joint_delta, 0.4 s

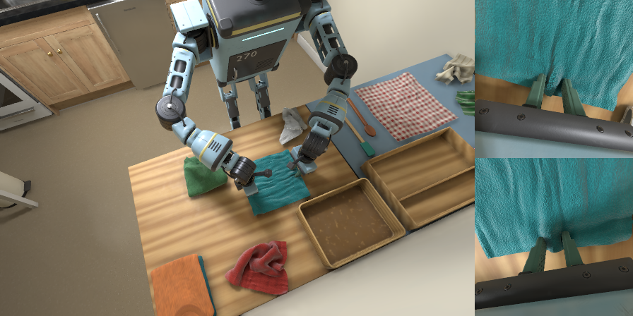R joints 102 35 -98 72 91 -70 -54, 586 -240 817, 0 11 -99, 100 2 0, 27. L joints 100 0 -95 49 90 -70 -39, 588 -28 817, 0 -17 -99, -100 -3 1, 27. Torso joints 436. Base. Camera 888 -363 1704, -45 13 -88, 36 93 -5

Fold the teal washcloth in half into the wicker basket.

R500499500499499500500493 L498499499497499502498490 B500500500
